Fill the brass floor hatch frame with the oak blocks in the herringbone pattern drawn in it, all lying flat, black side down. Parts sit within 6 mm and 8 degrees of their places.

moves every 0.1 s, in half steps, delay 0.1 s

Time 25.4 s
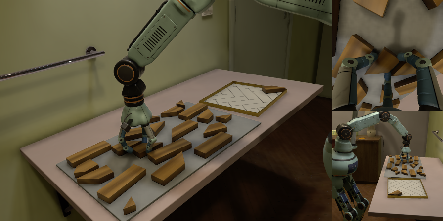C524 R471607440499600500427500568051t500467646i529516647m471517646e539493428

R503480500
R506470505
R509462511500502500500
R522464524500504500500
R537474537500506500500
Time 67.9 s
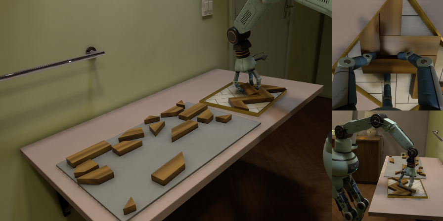C524 R587606554522598501458511410058t500462646i531516646m466518647e595497484

R500498500t500497500i503502500m498501500
R500486500t500497500m498501500
R497472497
R491458489500504500500i503503500
R480450478500508503500m500501499
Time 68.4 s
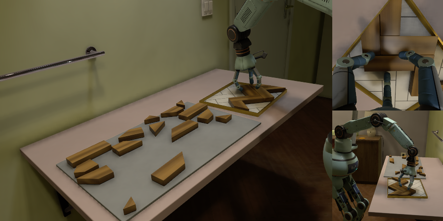C524 R586603553522598501458511410064t500459646i534517646m464520647e595494484

R465454460499514504500t500499501m500501500
R451466443499520504500i501502501m500501500
R431480424499526507500i501501500
R418494411501532508500i500501500
R415500405502534510500
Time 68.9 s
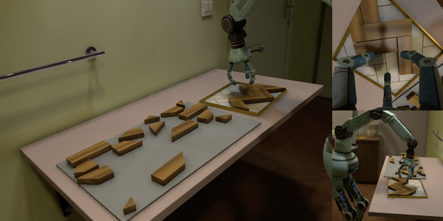C524 R575593541518598499444509418068t500458647i537521647m463521647e591481476

R414500404501534511500
R414504404501532511500
R415510405502532510500
R414514404502534510500
R417516406504534508500
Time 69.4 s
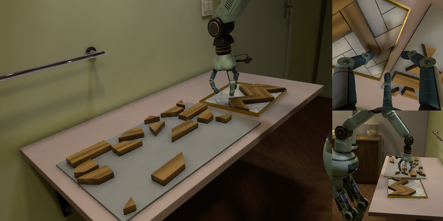C524 R552595515508600497421505439068t500458647i536521646m464521647e582472465

R423520414504530508500
R434522426504526508500
R448522443502520507500
R462520458502514504500
R476516472500510503500
